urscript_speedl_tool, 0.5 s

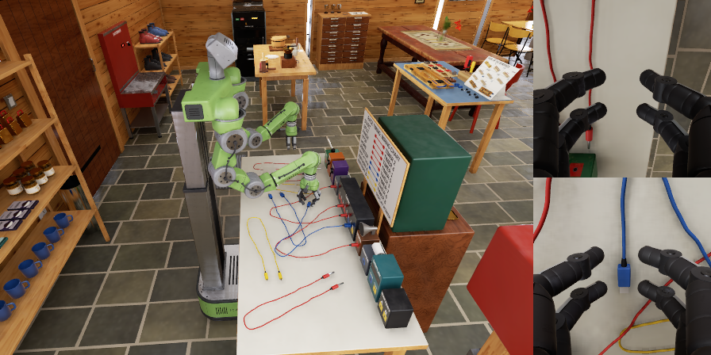R 190 1068 1297, 0 100 -2, -94 0 34, 30, tips 19 -23 147, 18 23 146, -18 23 147, -18 -23 147. L 127 1015 1783, 0 100 0, -5 0 100, 30, tips 18 23 147, 18 -23 147, -18 -23 147, -18 23 147. Base. Camera 1918, -1 57 82, 100 3 0

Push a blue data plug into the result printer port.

speedl(in_tool([-0.003, 0.005, 0.035, 0.00, 0.00, 0.02]), a=5) # right
rq_move(217) # right
set_thumb([0.000, 0.012, 0.000]) # right
set_index([0.000, -0.011, 0.000]) # right
set_middle([0.000, -0.010, 0.000]) # right
set_ring([0.000, 0.010, 0.000]) # right
speedl(in_tool([0.000, 0.000, 0.000, 0.00, 0.00, 0.00]), a=5) # left
rq_move(194) # left
set_thumb([0.000, 0.000, 0.000]) # left
set_index([0.000, 0.000, 0.000]) # left
set_middle([0.000, 0.000, 0.000]) # left
set_ring([0.000, 0.000, 0.000]) # left
set_base([0.000, 0.000, 0.000])
